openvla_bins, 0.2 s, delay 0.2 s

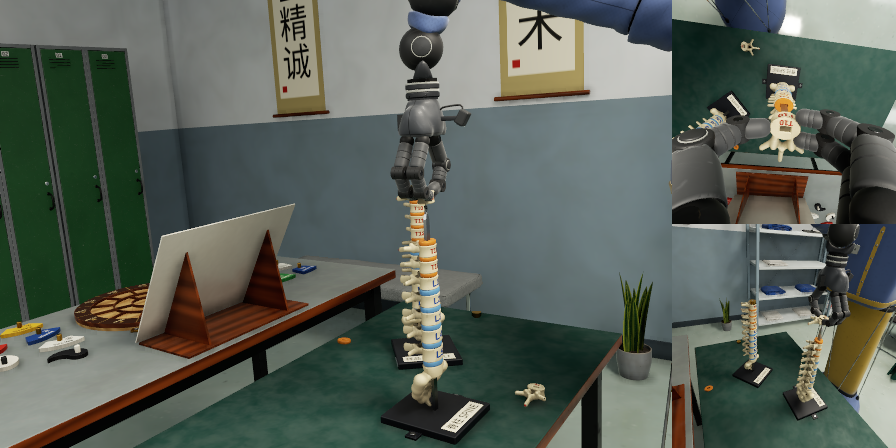R 164 -47 1119, 6 98 16, -56 17 -81, 27, tips 0 -27 158, 15 22 160, -15 23 160. Base. Camera 596, -7 -98 -18

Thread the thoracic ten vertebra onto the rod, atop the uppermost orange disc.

129 133 129 128 128 128 20 128 128 128 128 128 128 128 128 128 128 128 128
